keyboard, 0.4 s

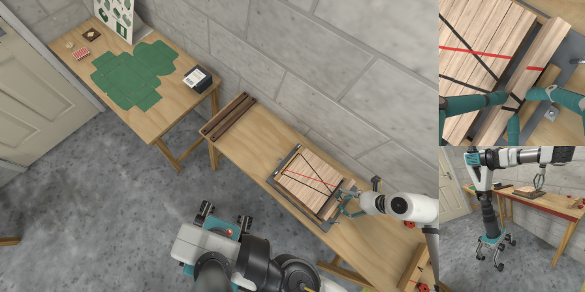R 500 886 107, -12 97 19, 73 21 -65, 25, tips 0 -12 198, 18 13 200, -18 13 200. Base. Head 20 69. Camera 1784, -1 93 37, 100 1 0

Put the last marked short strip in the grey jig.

> a4 f7 s2 x15
